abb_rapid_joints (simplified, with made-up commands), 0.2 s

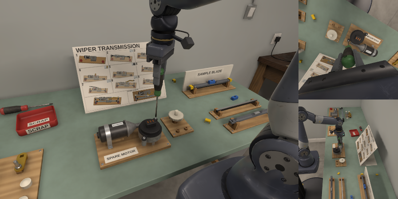R joints -17 15 94 0 71 -24, 419 111 1106, 1 0 -100, -66 75 0, 32. Torso joints 550. Base. Camera -22 348 1359, 75 -35 -56, -40 -92 4
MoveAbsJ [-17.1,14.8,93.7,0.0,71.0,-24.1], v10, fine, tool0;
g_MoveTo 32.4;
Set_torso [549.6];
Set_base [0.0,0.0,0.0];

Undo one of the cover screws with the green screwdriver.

MoveAbsJ [-17.1,14.7,93.8,0.3,70.9,5.3], v10, fine, tool0;
g_MoveTo 23.7;
